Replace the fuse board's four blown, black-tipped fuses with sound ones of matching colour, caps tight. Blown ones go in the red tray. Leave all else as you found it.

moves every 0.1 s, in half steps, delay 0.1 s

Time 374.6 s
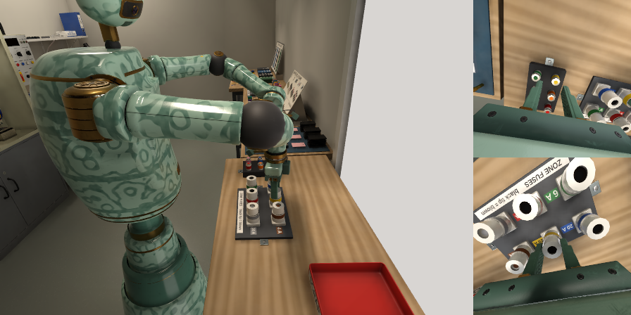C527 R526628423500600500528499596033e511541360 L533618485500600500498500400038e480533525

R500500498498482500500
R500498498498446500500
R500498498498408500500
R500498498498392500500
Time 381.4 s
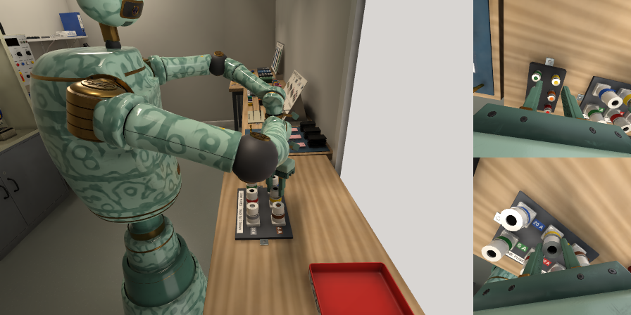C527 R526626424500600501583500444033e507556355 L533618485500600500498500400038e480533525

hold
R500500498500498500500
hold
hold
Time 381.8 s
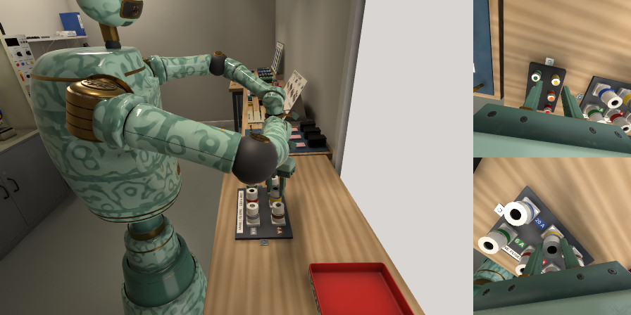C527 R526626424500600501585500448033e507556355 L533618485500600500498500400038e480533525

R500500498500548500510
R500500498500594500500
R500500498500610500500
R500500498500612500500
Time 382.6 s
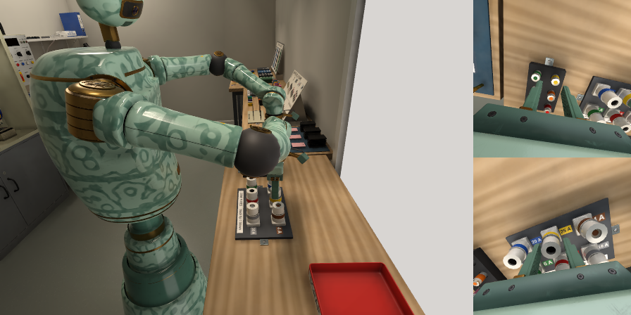C527 R526626423500600500473500404043e508553356 L533618484500600500498500400038e480533525

R500498500500608500500
R500498500502610500500
R498500500502610500500
R500498500500608500500
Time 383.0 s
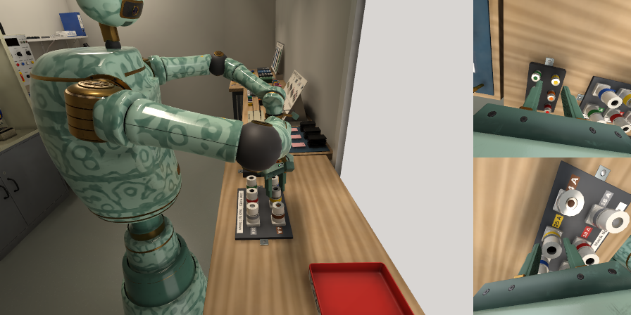C527 R526626423500600500410501456043e509550356 L533618485500600500498500400038e480533525

R500498500500608502500
R500498500500610502500
R498500500500608500500e504482507
R498498500500608500500
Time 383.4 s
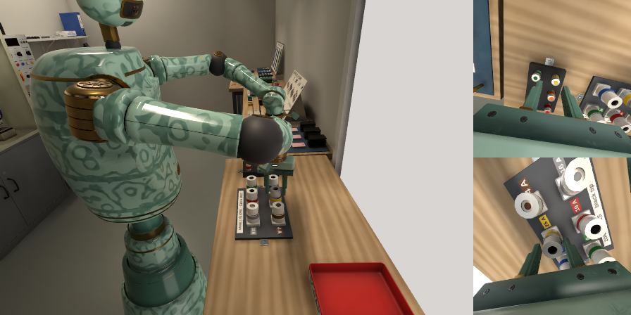C527 R526626423500600500407500537043e510547357 L533618485500600500498500400038e480533525

R498498500500608500500
R500498500500608500500
R500500500502610500500
R500500498502606500500
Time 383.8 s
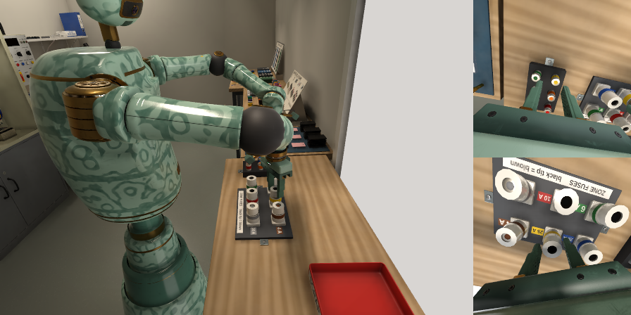C527 R526626423500600500465500594043e510543359 L533618485500600500498500400038e480533525

R498498500500586500500
R498498500500554500460
R498498500500486500460
R500498498500422500460
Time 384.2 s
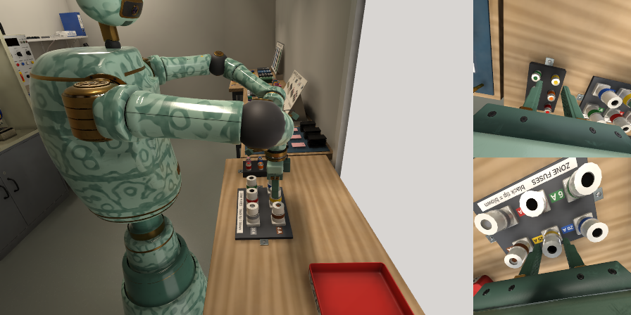C527 R526626423500600500508500600034e511541359 L533618485500600500498500400038e480533524

R500498498500394500490
R500498498498390500490
R500498498498390500490e499508496
R500498498500392500500
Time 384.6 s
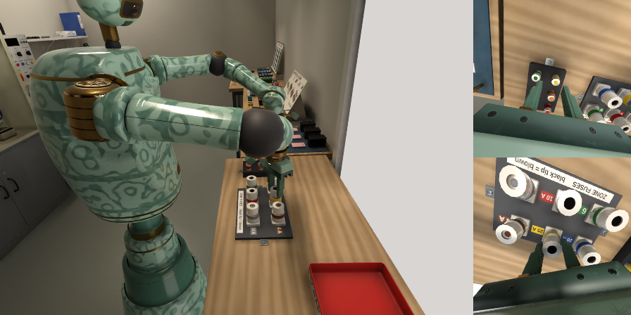C527 R526626424500600500432500574034e510544358 L533618485500600500498500400038e480533525

R500498498500392498500
R500498498500390498500
R500498498500390498500
R500498498500392498500
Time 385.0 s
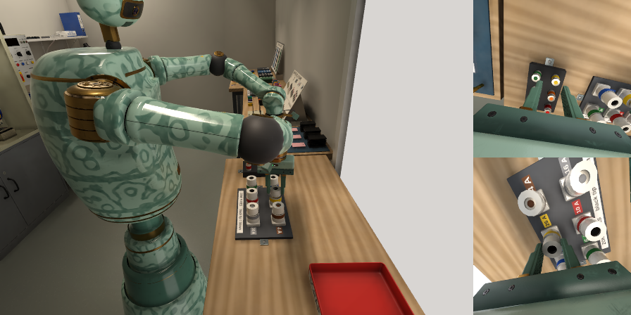C527 R526626424500600500400500510034e510547357 L533618485500600500498500400038e480533525

R500498498500392498500
R500498498500390498500
R500498498500390498500
R500498498500392498500
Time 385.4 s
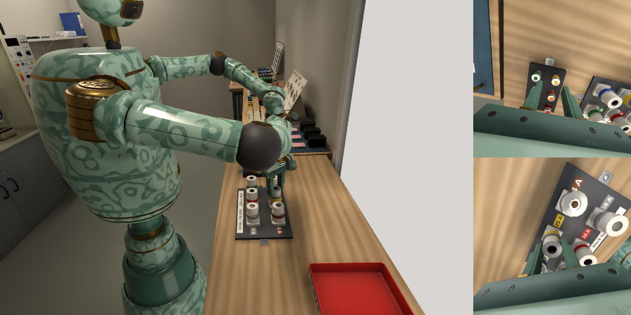C527 R526626424499600500426500432034e509550356 L533618485500600500498500400038e480533525

R500498498500392498500
R500498498500390498500e497506497
R500498498500390498500
R500498498500392498500
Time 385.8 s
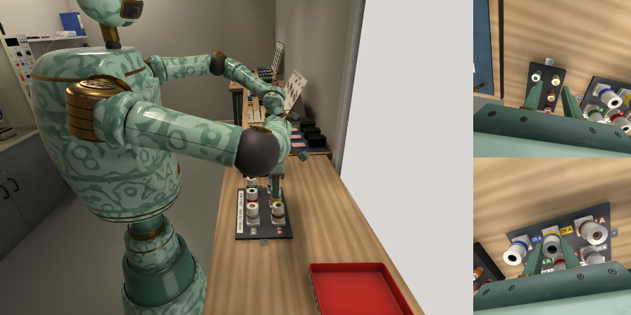C527 R526626424500600500501500400034e508553356 L533618485500600500498500400038e480533525

R500498498500392500500
R500498498500394500500
R500498498500414500500
R500498498500438500500
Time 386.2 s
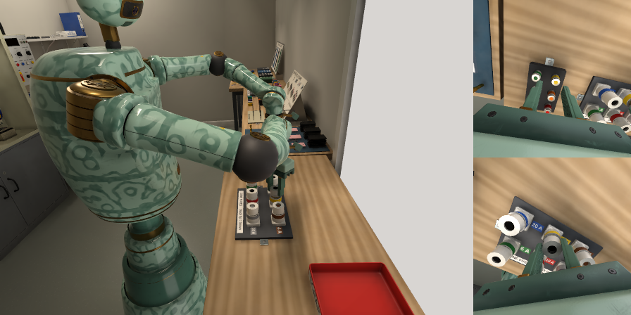C527 R526625424500600500572500431034e507555355 L533618485500600500498500400038e480533525

R500496498500468500500
R500494498500490500500
hold
hold
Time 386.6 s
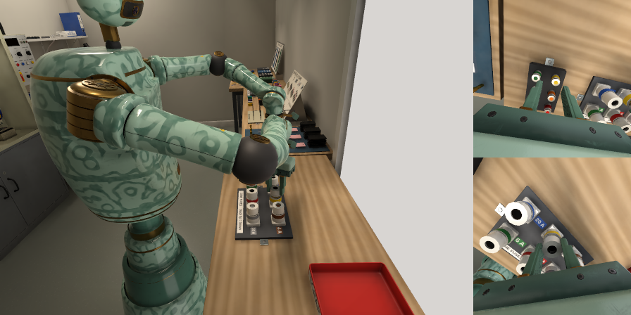C527 R526625424500600500585500448034e507556355 L533618485500600500498500400038e480533525

hold
R500496498500494500500
R500496498500454500500
R498498499500418500500
R500500498500420498500
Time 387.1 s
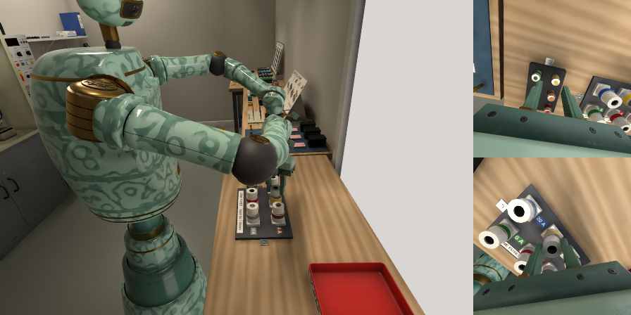C527 R526625424500600500592500462034e507557355 L533618485500600500498500400038e480533525

R500500498500440500500
R498496499500466500500
R498494499
R500496498
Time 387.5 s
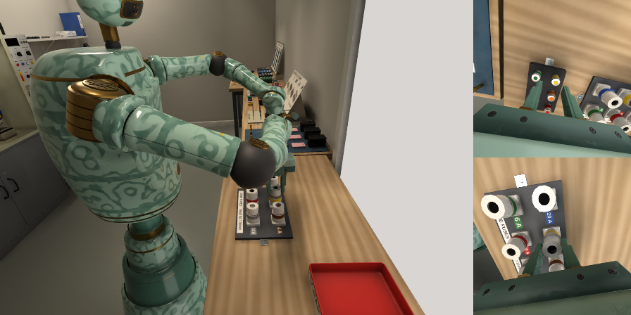C527 R526625424500600501600500507034e506558355 L533618485500600500498500400038e480533525

hold
hold
R498476500
R500456500500502500500
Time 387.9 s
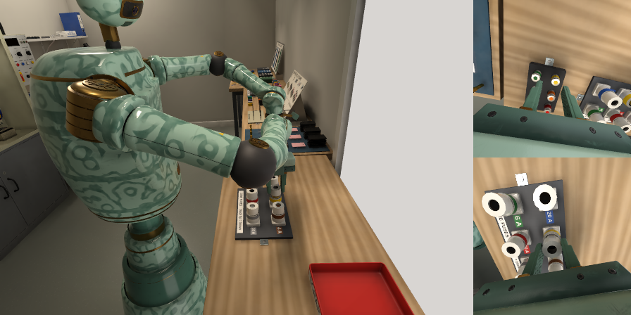C527 R526624423500600500600500508034e506558354 L533618485500600500498500400038e480533525

R511456495500512500500
R524468490498526500500
R533480490500532500500
R535490490500532500500
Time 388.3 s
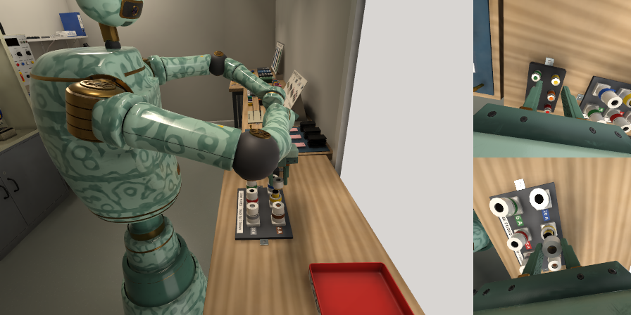C527 R529616422500600500600500497034e508553354 L533618485500600500498500400038e480533525

R534494488500534500500
R534498488500534500500e502488501
R534502488500532500500
R534504488500532498500
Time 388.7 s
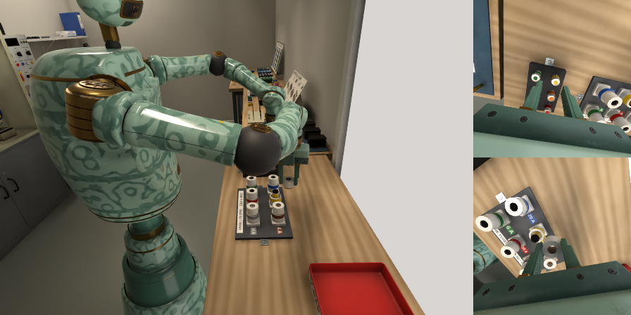C527 R537615420500600500596500472034e508550354 L533618485500600500498500400038e480533525

R534510488501534498500
R534522488502532500500
R530546489500528500500
R523566493500524500500
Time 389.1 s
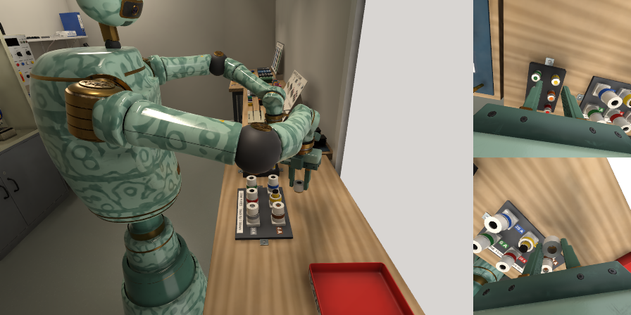C527 R545618417500600500586500449034e508551355 L533618485500600500498500400038e480533525

R512574497500514498500
R502574500
R498558500
R498538500
